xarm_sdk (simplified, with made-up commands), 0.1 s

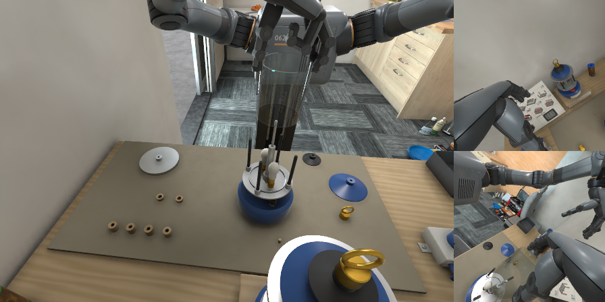R 546 -108 419, 0 0 -100, -14 99 0, 85, tips 16 -3 124, 28 99 126, 6 99 125, -14 43 57. L 611 119 500, -1 0 -100, -100 0 1, 96, tips 17 13 122, 29 -106 123, 6 -107 125, -18 -107 121. Base. Camera 952 -176 562, -75 -7 -66, -8 100 -2
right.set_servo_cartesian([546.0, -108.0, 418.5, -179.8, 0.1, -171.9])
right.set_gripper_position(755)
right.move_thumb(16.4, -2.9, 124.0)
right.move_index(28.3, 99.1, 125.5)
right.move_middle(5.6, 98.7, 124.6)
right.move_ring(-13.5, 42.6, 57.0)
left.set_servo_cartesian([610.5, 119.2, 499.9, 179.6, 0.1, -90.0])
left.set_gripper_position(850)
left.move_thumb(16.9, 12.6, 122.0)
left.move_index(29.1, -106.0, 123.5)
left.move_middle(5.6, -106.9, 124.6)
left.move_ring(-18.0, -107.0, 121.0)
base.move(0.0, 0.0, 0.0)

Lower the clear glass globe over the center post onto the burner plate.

right.set_servo_cartesian([544.5, -108.6, 411.3, -180.0, 1.1, -171.9])
right.set_gripper_position(623)
right.move_thumb(17.3, 23.5, 125.0)
right.move_index(27.4, 88.4, 127.6)
right.move_middle(5.6, 82.5, 124.5)
right.move_ring(-13.3, 41.8, 57.5)
left.set_servo_cartesian([610.4, 119.6, 499.9, 179.6, 0.1, -90.0])
